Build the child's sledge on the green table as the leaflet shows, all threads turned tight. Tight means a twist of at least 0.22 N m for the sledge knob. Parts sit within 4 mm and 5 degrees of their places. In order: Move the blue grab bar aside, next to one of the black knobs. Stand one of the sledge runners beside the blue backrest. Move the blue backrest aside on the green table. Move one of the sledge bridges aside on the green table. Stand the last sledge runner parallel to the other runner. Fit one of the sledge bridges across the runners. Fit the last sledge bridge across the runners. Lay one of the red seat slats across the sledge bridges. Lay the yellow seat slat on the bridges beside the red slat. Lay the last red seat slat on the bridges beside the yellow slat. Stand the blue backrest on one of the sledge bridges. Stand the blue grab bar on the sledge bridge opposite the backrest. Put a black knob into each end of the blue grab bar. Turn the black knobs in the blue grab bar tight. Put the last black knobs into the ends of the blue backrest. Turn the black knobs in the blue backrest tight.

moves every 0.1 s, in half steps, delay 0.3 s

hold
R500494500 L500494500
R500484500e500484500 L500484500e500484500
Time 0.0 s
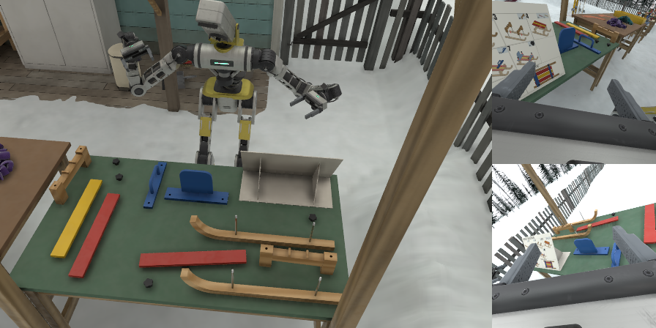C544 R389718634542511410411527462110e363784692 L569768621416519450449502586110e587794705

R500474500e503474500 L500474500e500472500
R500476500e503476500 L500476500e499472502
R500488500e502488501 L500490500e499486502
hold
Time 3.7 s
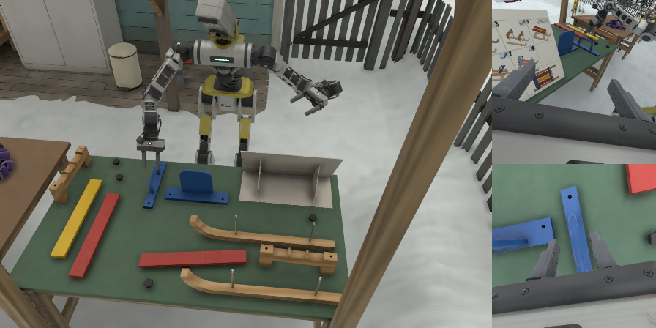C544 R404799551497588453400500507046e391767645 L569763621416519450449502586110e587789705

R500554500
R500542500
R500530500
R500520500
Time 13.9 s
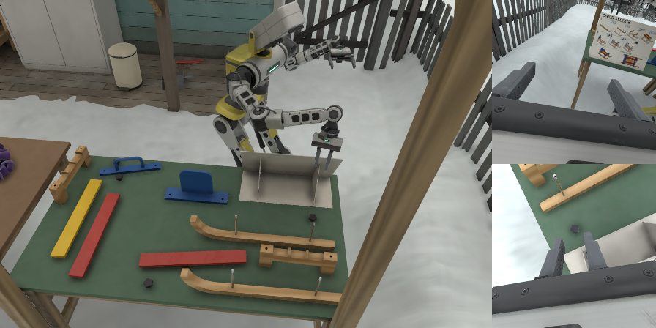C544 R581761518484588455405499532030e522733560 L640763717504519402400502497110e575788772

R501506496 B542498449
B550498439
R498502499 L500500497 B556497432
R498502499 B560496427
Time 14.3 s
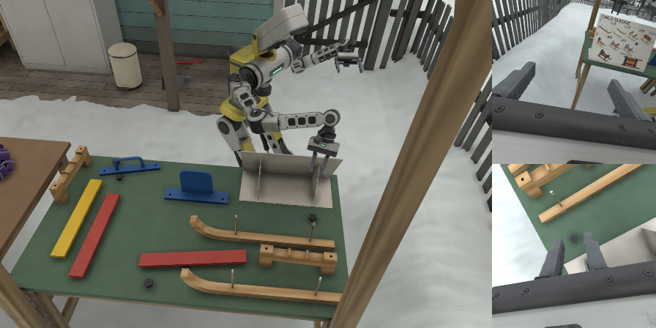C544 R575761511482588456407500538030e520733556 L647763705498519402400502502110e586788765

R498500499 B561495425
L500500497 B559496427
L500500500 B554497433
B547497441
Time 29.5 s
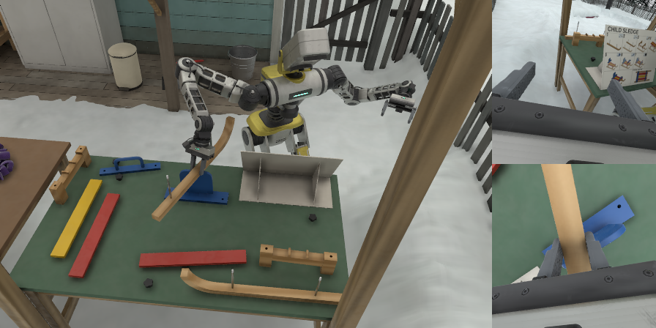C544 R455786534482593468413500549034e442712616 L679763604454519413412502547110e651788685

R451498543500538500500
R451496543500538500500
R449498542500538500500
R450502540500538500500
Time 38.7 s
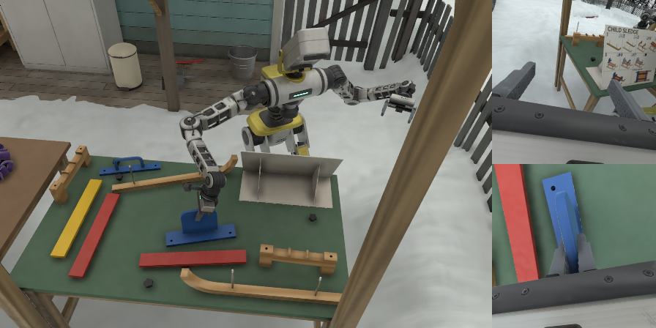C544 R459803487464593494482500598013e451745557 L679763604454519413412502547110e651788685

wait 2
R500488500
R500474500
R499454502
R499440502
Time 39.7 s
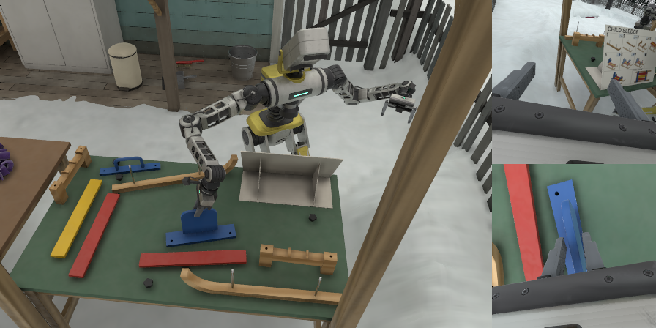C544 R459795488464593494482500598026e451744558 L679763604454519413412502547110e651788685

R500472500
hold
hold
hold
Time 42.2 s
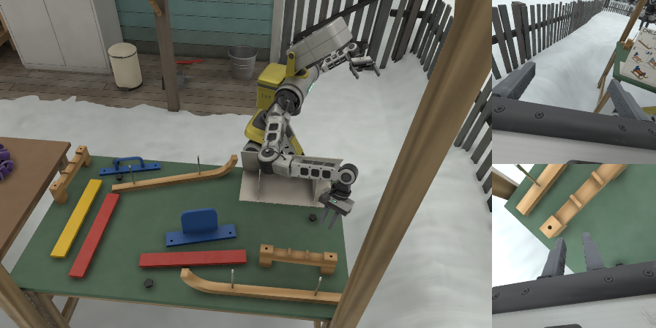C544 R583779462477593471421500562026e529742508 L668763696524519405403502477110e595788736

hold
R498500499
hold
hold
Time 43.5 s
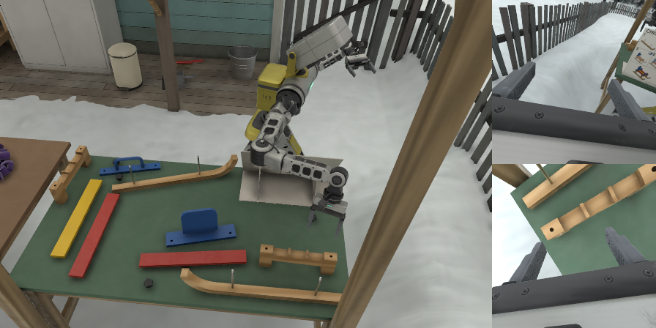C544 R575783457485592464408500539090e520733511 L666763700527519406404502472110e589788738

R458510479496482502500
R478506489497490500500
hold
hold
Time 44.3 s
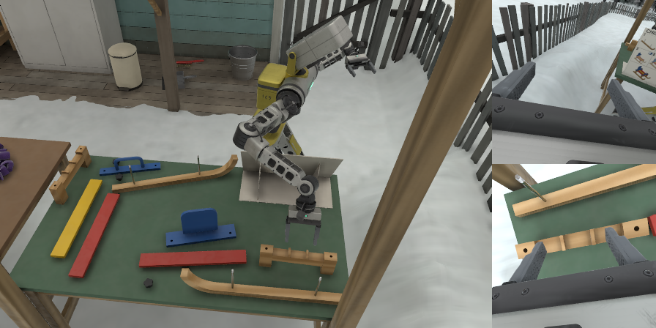C544 R557787449495590457401500512090e507722519 L666763700527519406404502472110e589788738

R501562498
R498562499
R500554500
R500542500
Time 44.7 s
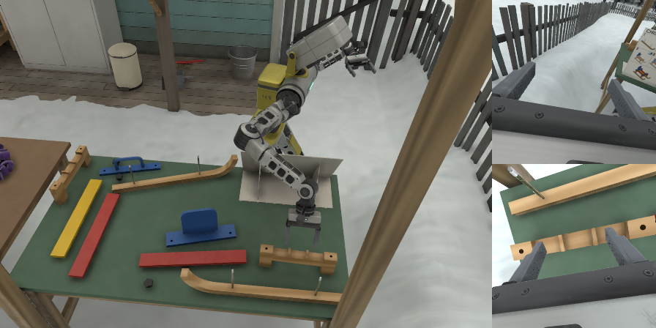C544 R558793448495590457401500512090e508723518 L666763700527519406404502472110e589788738

R498530499
R500520500
hold
hold
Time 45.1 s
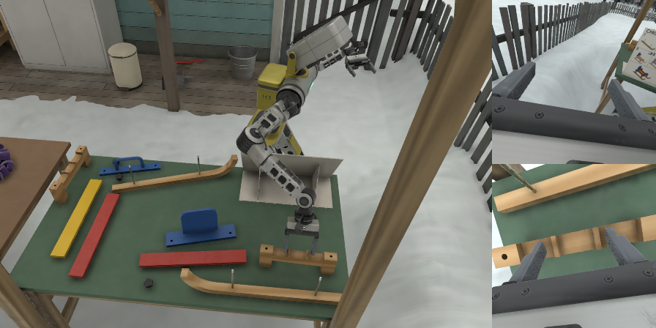C544 R557804448495590457401500513090e511725516 L666763700527519406404502472110e589788738

hold
R500500500500500500460
R500500500500500500460
R500500500500500500460
R500500500500500500490
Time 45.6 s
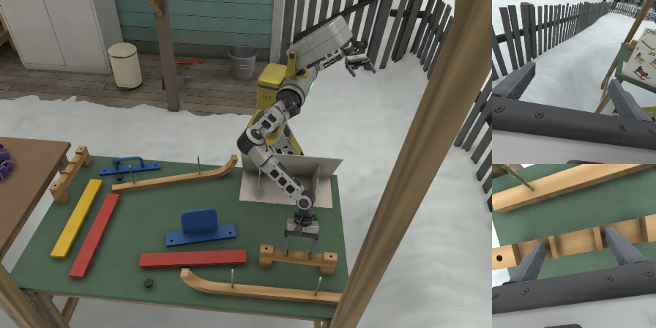C544 R558806448495590457401500513090e511726516 L666763700527519406404502472110e589788738

R500500500500500500490
R500500500500500500490
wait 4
R500492500
R499484504
R497474520e482492511
R497472540
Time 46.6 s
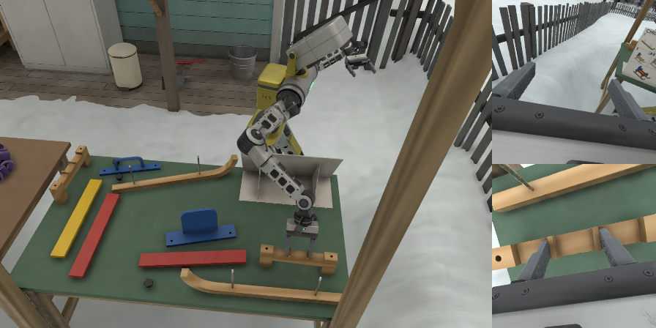C544 R557806448495590457401500513074e511726516 L666763700527519406404502472110e589788738

R494476565500498500500
R491484586500496500500
R490490594
R490492597500498500500
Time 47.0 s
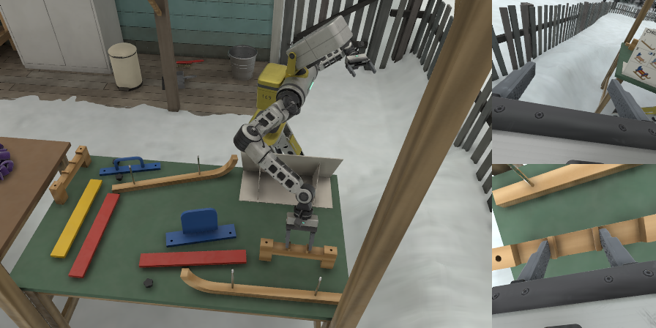C544 R557801454495590456401500512074e508724518 L666763700527519406404502472110e589788738

R491492596500496500500
R491492593
R493494574
R495494554500498500500
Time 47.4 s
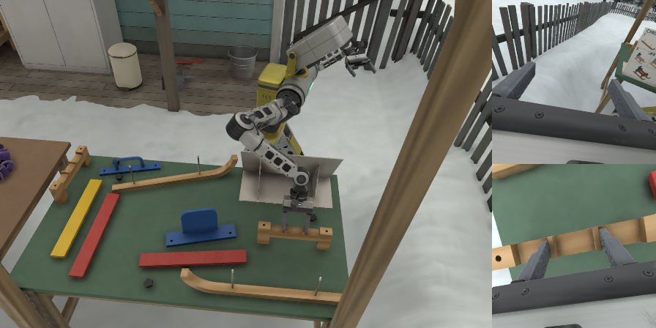C544 R555799474496590456400500510074e501716525 L666763700527519406404502472110e589788738

R498496526
R498498509
hold
R500498500
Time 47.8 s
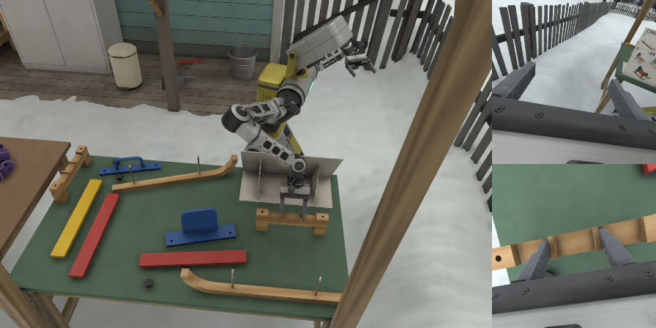C544 R554798488497590456400500508074e497712531 L666763700527519406404502472110e589788738

R502500501
R502510501
R499524502
R500528500
R500526500
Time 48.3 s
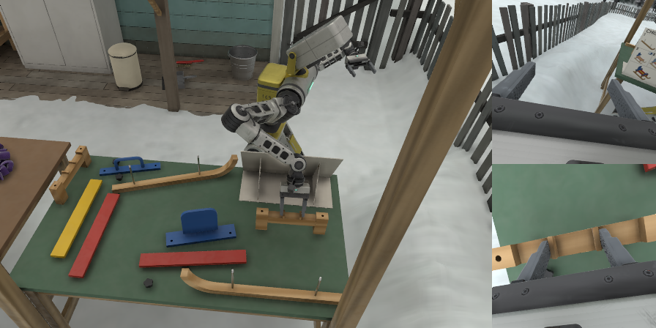C544 R554799488497590456400500508074e497712531 L666763700527519406404502472110e589788738

R500518500
R499514502502500501514
hold
R500502500500500500500
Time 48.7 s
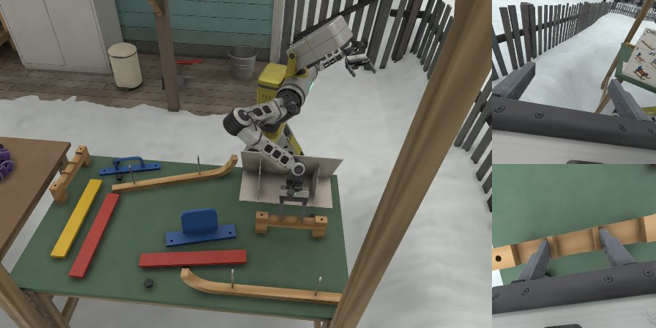C544 R554804488497590456400500508074e499714529 L666763700527519406404502472110e589788738

R500500500
hold
hold
R500486500
R497472498500500500488
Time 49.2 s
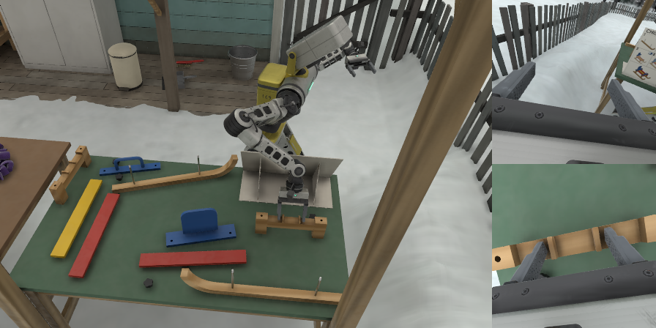C544 R554806488496590456400500508088e499714528 L666763700527519406404502472110e589788738

R486464485496500499500
R475466467490500500500
R463478435486500499500e482494521
R457492411484500498500
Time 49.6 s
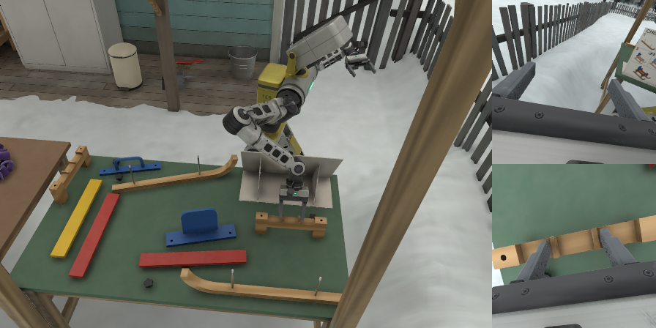C544 R553802488496590456400500508076e498713529 L666763700527519406404502472110e589788738

R457500396486500499500
R464498391489500502500
R466500391492500501500
R466498391492500501500
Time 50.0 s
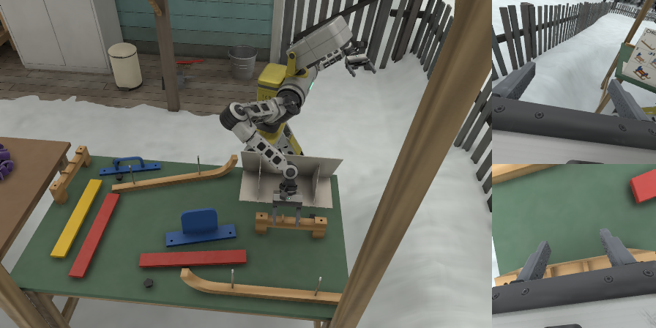C544 R545798473497585447400502508076e495711533 L666763700527519406404502472110e589788738

R466500391492500501500
R466500391493500502500
R465500392494500501500
R462498393494500501500
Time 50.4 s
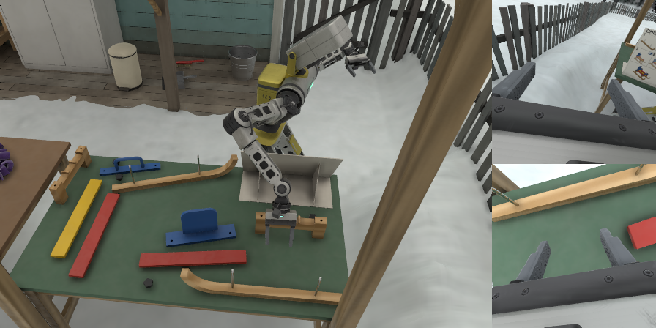C544 R539798453496582443400501508076e499714528 L666763700527519406404502472110e589788738

R461500394493500502500
R462500397493500502500
R467500416
R475500439497500500500
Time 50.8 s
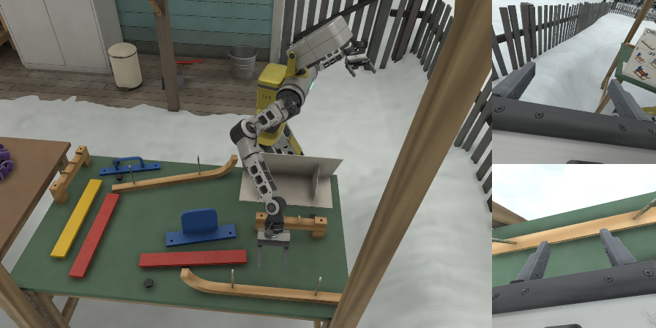C544 R530798427496579439400501508076e505721521 L666763700527519406404502472110e589788738

R488500466497500500500
hold
hold
hold
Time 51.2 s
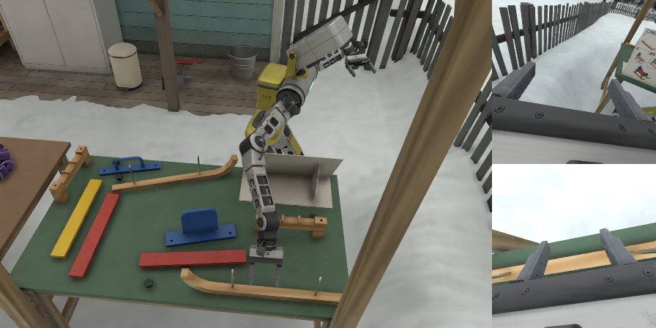C544 R523798412495577437400500508076e514731514 L666763700527519406404502472110e589788738

R498534499
R500568497
R502588497
R500586497500502500500
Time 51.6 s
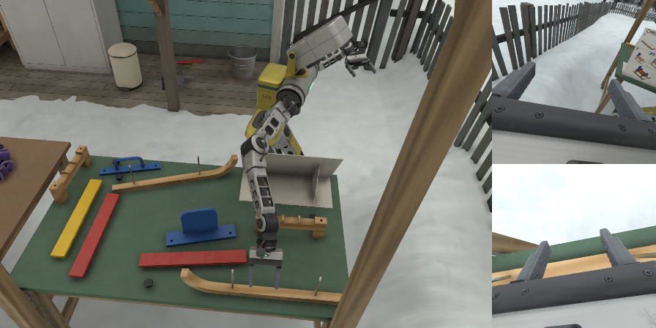C544 R523798410495576436400500508076e515732513 L666763700527519406404502472110e589788738

R498572499
R500556500
R499540502
R499528504
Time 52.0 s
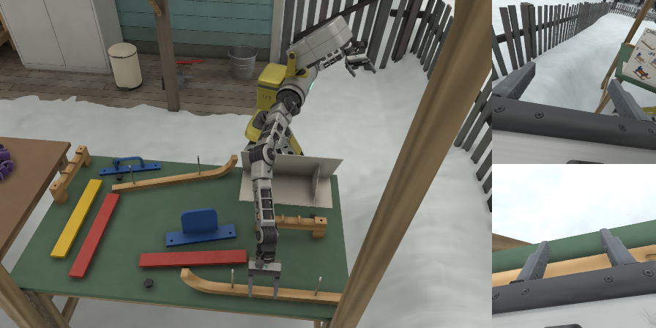C544 R523816410495577436400500508076e523740510 L666763700527519406404502472110e589788738

R500514510
R502506521
R503500530
R504502538
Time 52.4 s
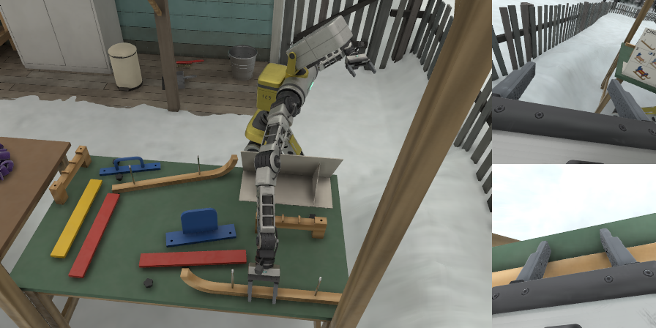C544 R523824411494577436400500509076e528747509 L666763700527519406404502472110e589788738

R504502538
R505502534
R505502521
R501502508
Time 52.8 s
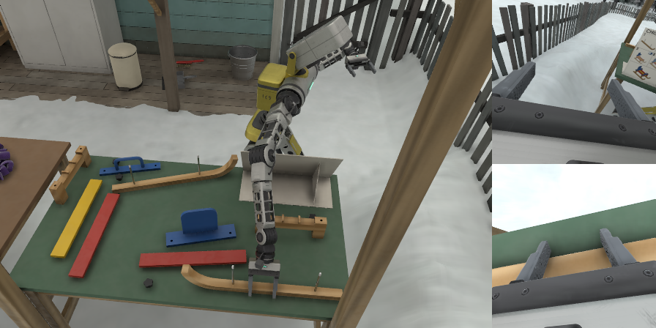C544 R523824416494576436400500509076e522741510 L666763700527519406404502472110e589788738

hold
hold
R500494497
R499484494
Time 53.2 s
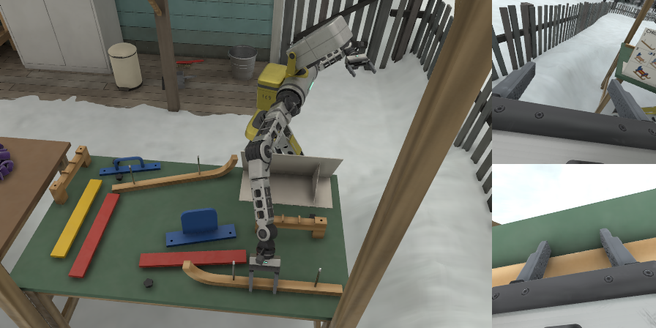C544 R524824420494576436400500508076e519737511 L666763700527519406404502472110e589788738

R499466494500498500500
R500456497500496503474e473484510
R500456500506488509500
R501464506508480516500
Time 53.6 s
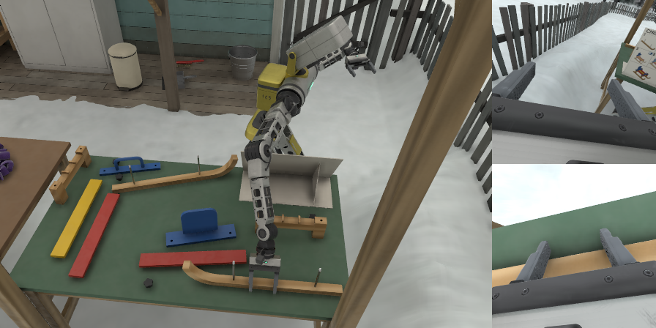C544 R524822419494577436400500508076e518736512 L666763700527519406404502472110e589788738

R500470507510474520500
R500474507510472520500
R501474508510470520500
R501474508512470521500
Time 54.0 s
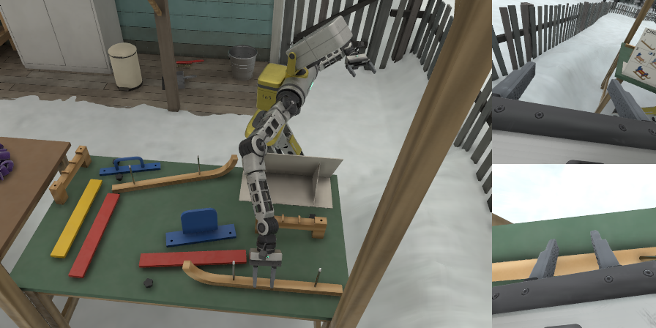C544 R524814420495578438400493500050e513733514 L666763700528519406404502472110e589788738

R501476508512470521500
R500476507510468520500
R500474507511468518500
R501474508511468518500
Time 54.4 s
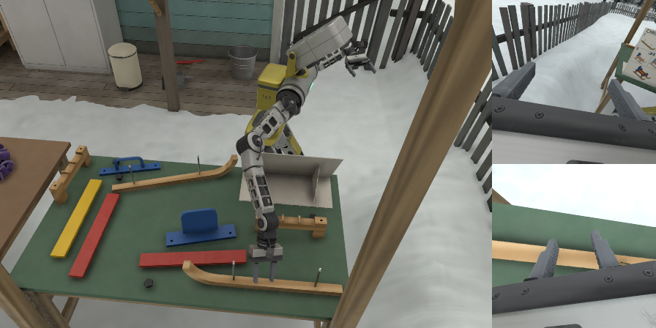C544 R524808422495582444405479478050e511731515 L666763700527519406404502472110e589788738

R501476508511468518500
R500476507510468517500
R500474507510468517500
R500474507511466516500
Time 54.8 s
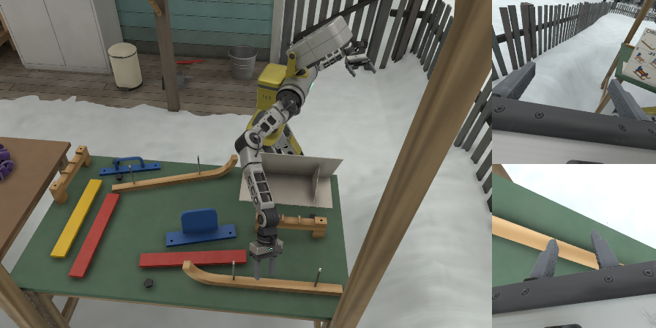C544 R524802423496587450418468452050e510730516 L666763700527519406404502472110e589788738

R501474508511466516500
R501476508511466516500
R500476507511466516500
R500476507509466514500
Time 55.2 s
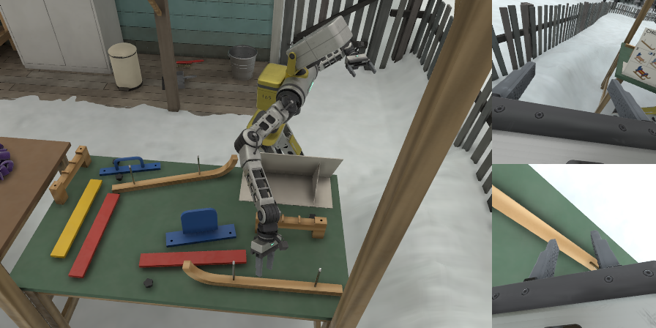C544 R524797425496589455434464434050e509729517 L666763700527519406404502472110e589788738

R501476508510466513500
R498474509510466513500
R501474508510466513500
R501476508509466512500e504506495
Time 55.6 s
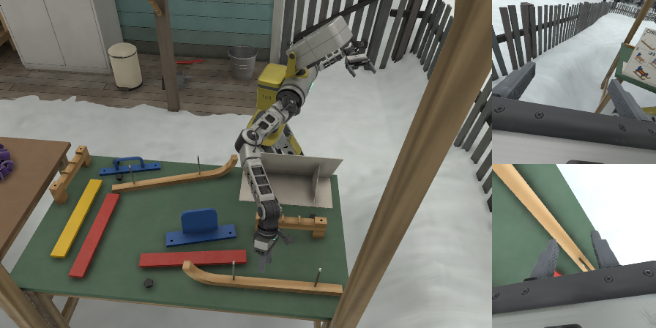C544 R524792427497592462457464417050e509729517 L666763700527519406404502472110e589788738

R502480507508472509500e504508498
R499486504505480506500
R500492503505490504500
R500498500502496501500
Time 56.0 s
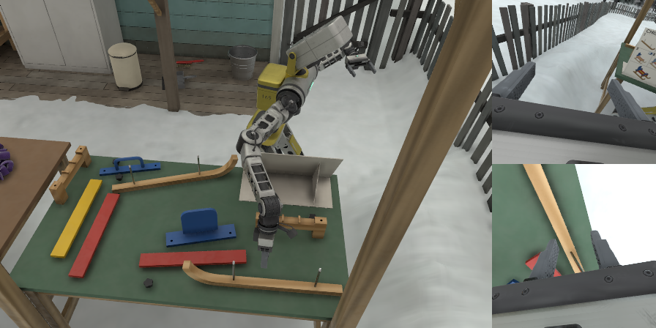C544 R524786429498595469485469406050e510729516 L666763700527519406404502472110e589788738

hold
hold
R500524500
R500552500
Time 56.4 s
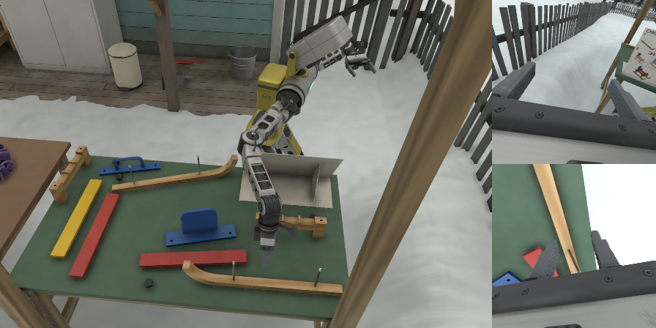C544 R525785429498596471492471405050e511730516 L666763700527519406404502472110e589788738

R500578500
R500590500
R501596498
R501594498
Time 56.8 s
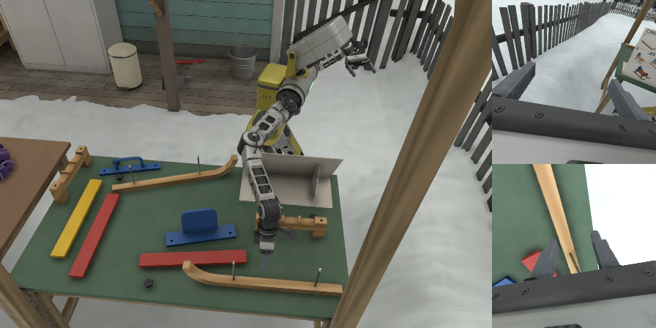C544 R524792429498596471492471405050e511730515 L666763700527519406404502472110e589788738

R500586500500498500500
R500574500
R500560500
R500546500
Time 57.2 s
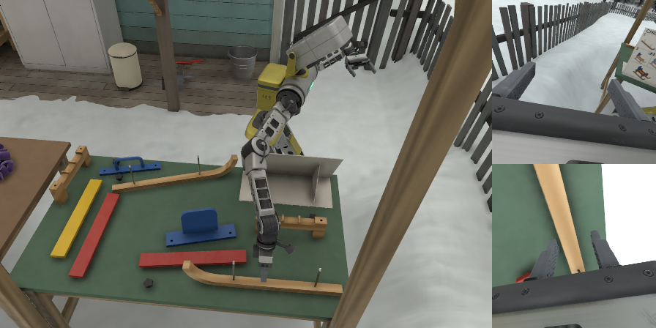C544 R525812429498596471492471405050e516734513 L666763700527519406404502472110e589788738

R500532500
R500520500
R500510500
hold
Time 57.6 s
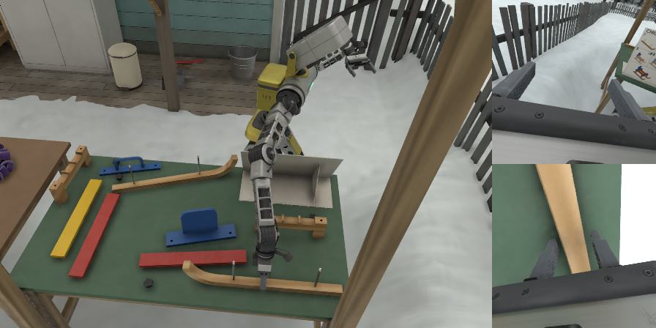C544 R524824429498596471493470405050e522740510 L666763700527519406404502472110e589788738

hold
R500500500500500500460
R500500500500500500460
R500500500500500500461
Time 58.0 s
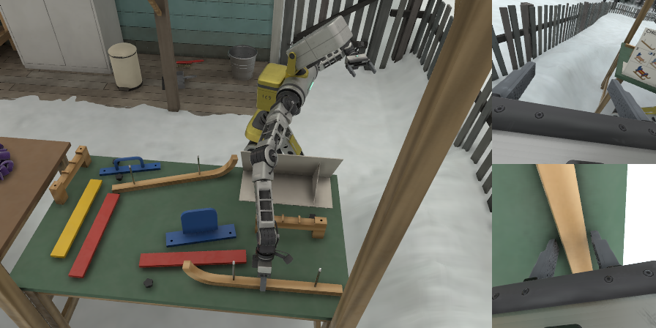C544 R525826429498596471493470405050e524741510 L666763700527519406404502472110e589788738

hold
hold
hold
hold
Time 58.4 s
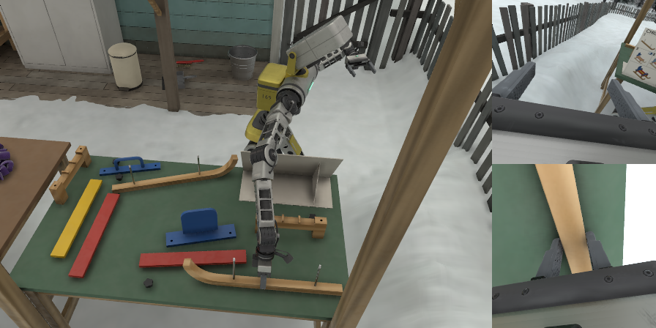C544 R525825429498596471492471405036e524741510 L666763700527519406404502472110e589788738

hold
R500494497
R500478497
R500448497
R500424497
R497414500
R499430502
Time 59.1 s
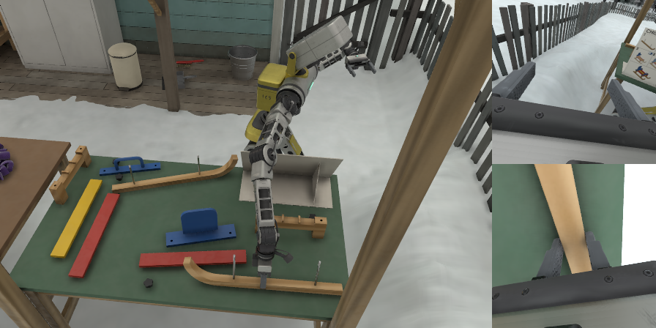C544 R525823429498596471493471404034e522740510 L666763700527519406404502472110e589788738

R500460500
hold
hold
hold
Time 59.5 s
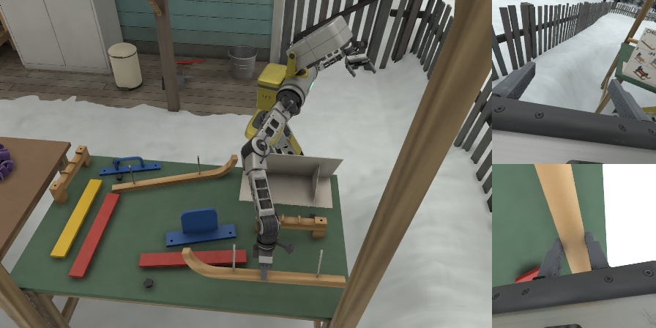C544 R524808429498596471493471405034e515734513 L666763700528519406404502472110e589788738

B499500501
B492500510
B479500526
R502494501 B464499544
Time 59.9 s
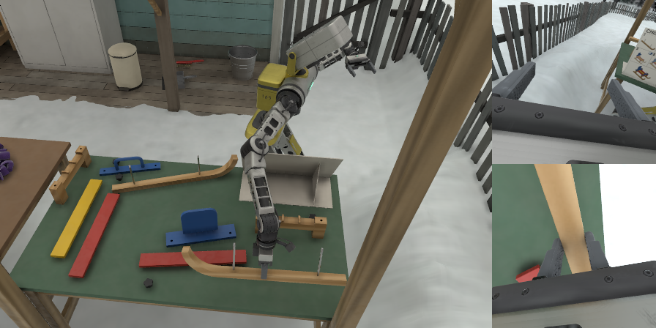C544 R525807429498596471493471405034e515734513 L666763700527519406404502472110e589788738

R502494501 L496500505 B453498557
L496500505 B447497563
B447497563
B453497557
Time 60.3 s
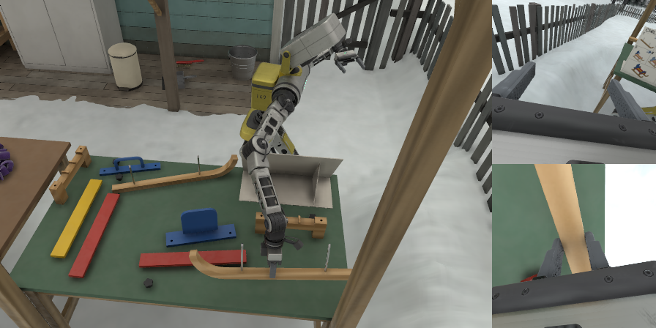C544 R534807430501596471501471404034e516734513 L650763713536519409407502464110e575788743

B465498544
B479499526
R500498500 L504502498 B491500507
R496498499 L505502496 B491500489
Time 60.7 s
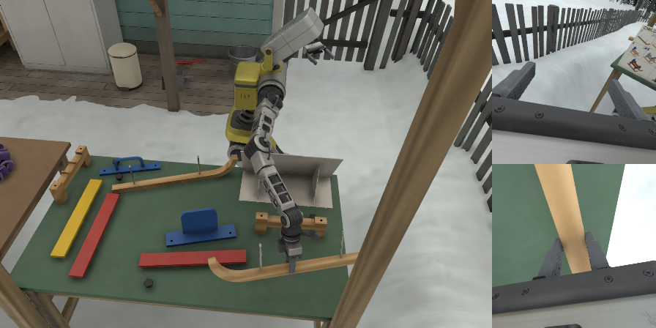C544 R549807435505596471517471406034e518734514 L617763733550519416414503449110e534788751

R496496499 B481500474
R491496498 L498498499 B466501460
R493494500500502500500 B454502447
R494494501 B446503437
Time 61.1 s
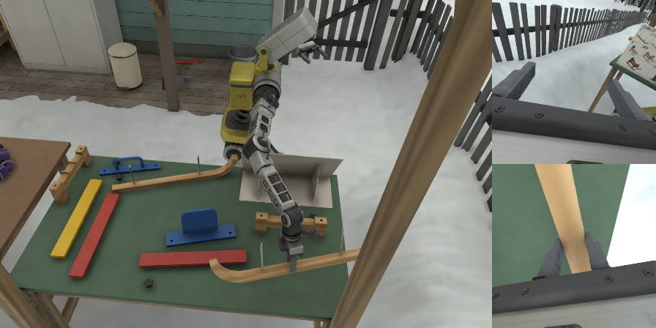C544 R547807436506596471519471406034e516734515 L608764735552519417415502447110e524788751

R496496502 L500500500 B440504430
B437504427
B437504426
B440504429
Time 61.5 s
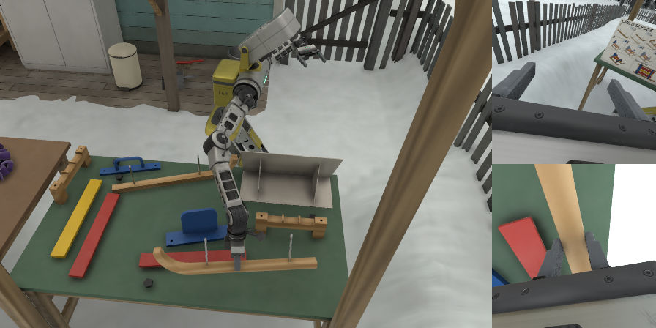C544 R492807437501596471503471404034e480734519 L602763723538519409408502462110e522788752

B445504436
B453503445
B463502457
R504496498 L502502501 B475501470
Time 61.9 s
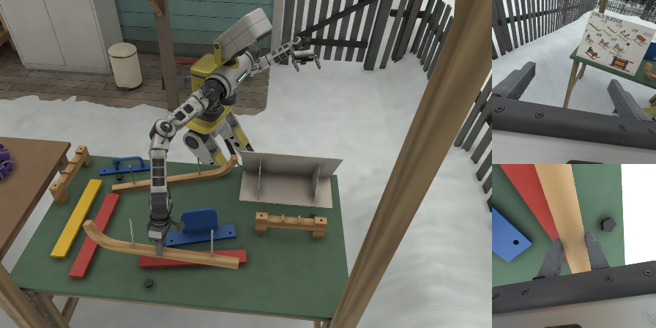C544 R422807453495596471483471406034e427733535 L591763708518519403402502482110e519788754

B488500485
R506496499 L503502502 B503500490
R507498498 L503502502 B519500480
R501498498 L503502500 B535499462
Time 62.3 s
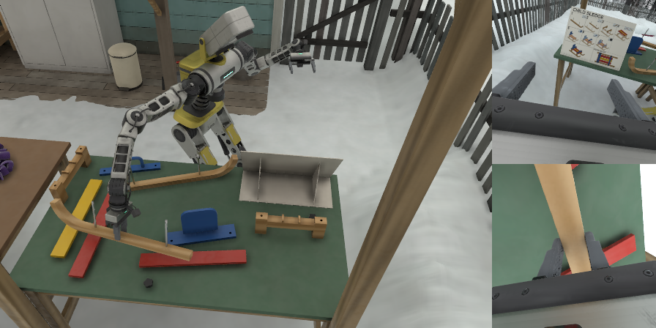C544 R388807467492596472472471408034e397734552 L584763702507519402400503493110e517788756

R497498500 B547497446
R496498502 B553497437
L501500498 B553497436
B549497442
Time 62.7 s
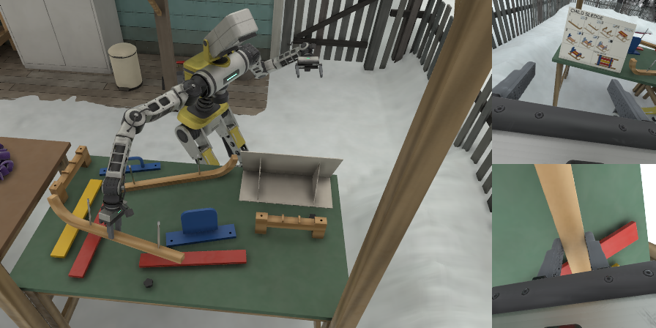C544 R380807469489596473465471411034e396734552 L594763687499519402400503502110e528788749

B539498454
B524499471
R502494501
R503494500 L500500507
